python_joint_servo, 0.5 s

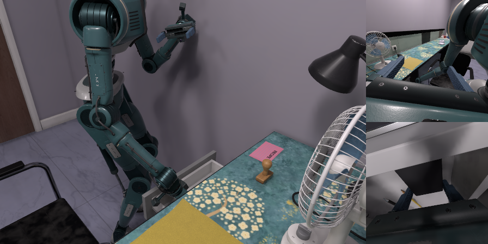R joints -4 14 11 53 51 -47 -88, 326 -337 540, 32 30 -90, -70 72 -1, 74. L joints 14 4 -21 129 -91 83 -50, 274 -59 1129, -25 -97 -7, -94 26 -21, 110. Torso joints 447. Camera 334 -1117 1373, -2 86 -50, 100 2 0
right.servo_j([-0.067, 0.245, 0.198, 0.926, 0.889, -0.818, -1.529])
right.gripper.move(0.074)
left.servo_j([0.251, 0.073, -0.375, 2.248, -1.591, 1.442, -0.879])
left.gripper.move(0.110)
torso.move(0.447)

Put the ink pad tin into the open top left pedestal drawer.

right.servo_j([-0.071, 0.255, 0.205, 0.917, 0.909, -0.831, -1.544])
right.gripper.move(0.064)
